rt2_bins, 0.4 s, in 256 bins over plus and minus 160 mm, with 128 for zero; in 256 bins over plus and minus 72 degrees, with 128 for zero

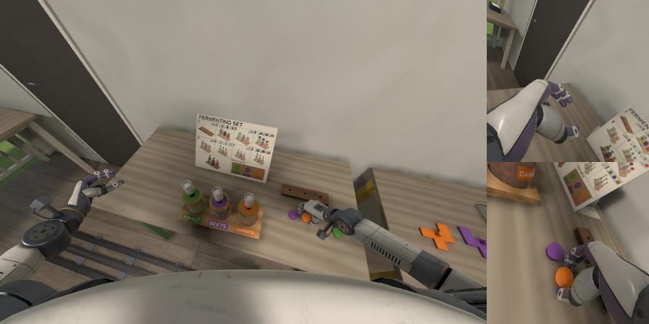R 390 -292 15, 2 1 -100, 85 53 2, 36, tips 15 18 124, 24 69 125, 6 69 124, -10 40 64, -21 39 58. L 437 460 275, 75 -57 -34, -60 -80 0, 45, tips 15 -17 125, 23 -77 125, 6 -76 125, -10 -40 66, -22 -39 60. Base. Head 0 52. Camera 124 0 769, 62 0 -79, 0 -100 0

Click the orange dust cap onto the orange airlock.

0 128 128 128 128 128 128 198 128 129 128 128 127 128 128 128 128 128 128 125 128 128 126 128 128 128 128 128 128 137 128 128 128 128 128 128 128 128 128 128 128 128 128 128 128 128 128 128 128 128
